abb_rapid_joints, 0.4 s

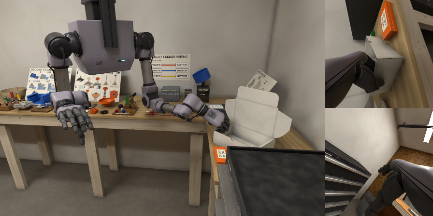R joints -14 2 137 0 -41 0, 475 -276 239, 71 -2 -70, 70 3 71, 96, tips 15 -12 123, 26 105 124, 5 106 125, -16 106 122, -40 102 103. L joints 2 1 96 -38 -57 -10, 499 397 56, 5 70 -71, -100 7 0, 4, tips 15 -37 123, 21 -56 125, 5 -56 125, -12 -56 121, -29 -53 110. Torso joints 633. Base. Camera 1084 -409 535, -76 55 -35, 59 81 -2
T_ROB_R: MoveAbsJ [-13.7,2.2,137.1,0.0,-40.8,-0.1], vmax, fine, tool0;
T_ROB_R: g_MoveTo 96.0;
T_ROB_R: Set_thumb [15.1,-12.1,123.1];
T_ROB_R: Set_index [25.9,105.5,124.4];
T_ROB_R: Set_middle [5.0,106.4,125.3];
T_ROB_R: Set_ring [-16.1,106.2,121.7];
T_ROB_R: Set_little [-39.7,102.1,103.2];
T_ROB_L: MoveAbsJ [1.9,1.1,96.1,-37.7,-56.5,-10.3], vmax, fine, tool0;
T_ROB_L: g_MoveTo 4.3;
T_ROB_L: Set_thumb [15.3,-37.0,123.3];
T_ROB_L: Set_index [21.2,-56.2,124.8];
T_ROB_L: Set_middle [5.0,-56.3,124.6];
T_ROB_L: Set_ring [-11.5,-55.7,121.5];
T_ROB_L: Set_little [-29.3,-53.1,109.5];
Set_torso [633.1];
Set_base [0.0,0.0,0.0];

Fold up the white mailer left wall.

T_ROB_R: MoveAbsJ [-13.7,2.0,137.1,0.0,-40.8,-0.3], vmax, fine, tool0;
T_ROB_R: Set_thumb [15.0,-12.0,123.1];
T_ROB_R: Set_index [25.9,105.4,124.4];
T_ROB_R: Set_middle [5.0,106.3,125.3];
T_ROB_R: Set_ring [-16.1,106.2,121.8];
T_ROB_R: Set_little [-39.7,102.0,103.2];
T_ROB_L: MoveAbsJ [-2.6,16.0,100.8,-12.7,-49.2,-23.5], vmax, fine, tool0;
T_ROB_L: g_MoveTo 0.0;
T_ROB_L: Set_thumb [17.4,-57.7,114.2];
T_ROB_L: Set_index [20.3,-44.8,120.4];
T_ROB_L: Set_middle [5.0,-50.9,122.2];
T_ROB_L: Set_ring [-11.6,-51.9,120.3];
T_ROB_L: Set_little [-29.3,-53.8,109.5];
Set_base [0.1,0.1,0.0];
